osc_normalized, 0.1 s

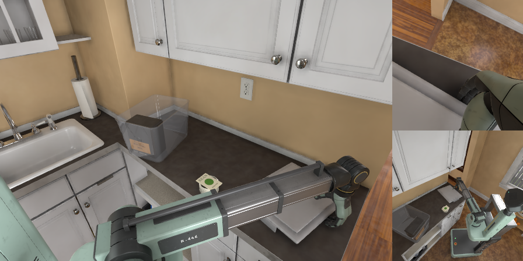R 266 -667 43, 53 31 -79, -68 -39 -62, 71, tips 15 5 125, 21 92 125, 4 90 126, -12 93 122. Camera -298 -193 766, 85 0 -52, -2 -100 -4

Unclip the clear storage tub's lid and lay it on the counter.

[-0.032, -0.017, 0.003, 0.000, 0.000, 0.000, -0.47, 0.000, 0.000, 0.000, 0.000, 0.000, 0.000, 0.000, 0.000, 0.000, 0.000, -0.012, 0.001]
